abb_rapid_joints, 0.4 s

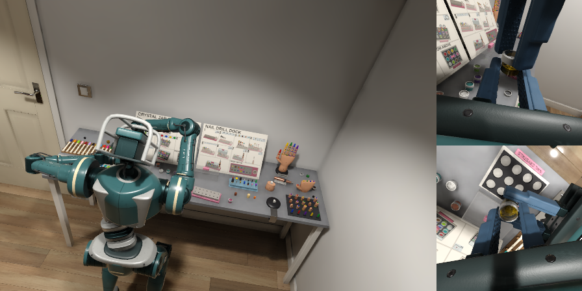R joints 130 -1 -115 93 -48 68 27, 374 68 218, 1 0 -100, -76 65 0, 25. L joints 48 68 -74 127 3 20 60, 373 66 189, 24 -97 1, -97 -24 1, 23. Torso joints 334. Base. Camera -845 -323 1369, 78 -2 -63, 10 -98 16
T_ROB_R: MoveAbsJ [130.3,-1.0,-114.9,93.1,-47.8,68.2,27.1], vmax, fine, tool0;
T_ROB_R: g_MoveTo 24.6;
T_ROB_L: MoveAbsJ [48.0,68.1,-73.8,126.6,3.2,20.1,60.1], vmax, fine, tool0;
T_ROB_L: g_MoveTo 22.5;
Set_torso [334.4];
Set_base [0.0,0.0,0.0];

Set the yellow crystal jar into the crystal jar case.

T_ROB_R: g_MoveTo 0.5;
T_ROB_L: MoveAbsJ [48.0,68.0,-73.8,126.6,3.2,20.1,60.1], vmax, fine, tool0;
T_ROB_L: g_MoveTo 43.5;
Set_base [0.0,-0.1,0.0];
